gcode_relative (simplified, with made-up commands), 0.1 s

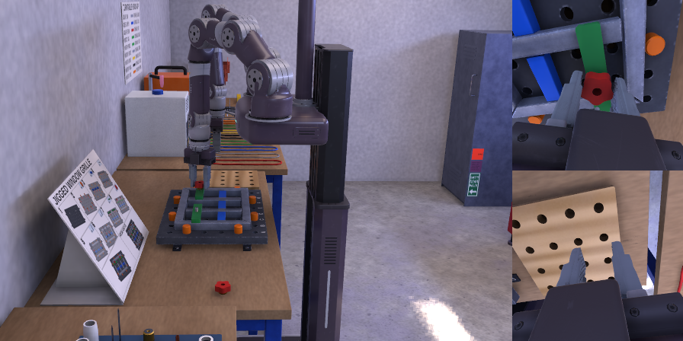R 224 -411 127, 0 0 -100, 0 -100 0, 35. L 270 -58 93, 0 0 -100, 94 -34 0, 37. Base. Camera 161 1751 692, -4 -96 -29, -100 4 2

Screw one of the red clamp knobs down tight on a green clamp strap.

T2 G91 G1 X-0.5 Y0.8 Z0.0 A0.0 B0.0 C-11.4 S27.2
